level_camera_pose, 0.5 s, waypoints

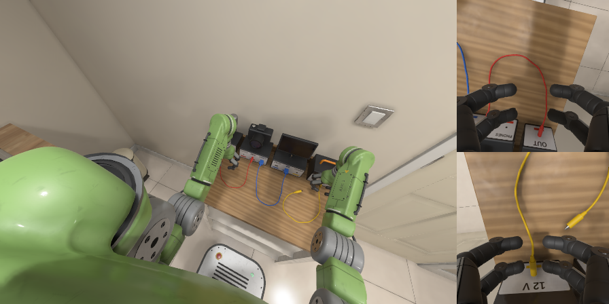R 441 681 301, 1 100 0, -88 1 48, 24, tips 18 -20 131, 18 20 131, -18 20 131, -18 -20 131. L -19 617 402, 0 100 0, -97 0 25, 40, tips 19 28 131, 18 -28 131, -18 -28 131, -18 28 131. Base. Camera 747, 0 79 61, 100 0 0
R610670325501600500412501548024t500500500i500500500m500500500r500500500 L495654351500600500403500525040t500500500i500500500m500500500r500500500 B500500500

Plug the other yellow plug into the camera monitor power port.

R591671326500600500455500589024
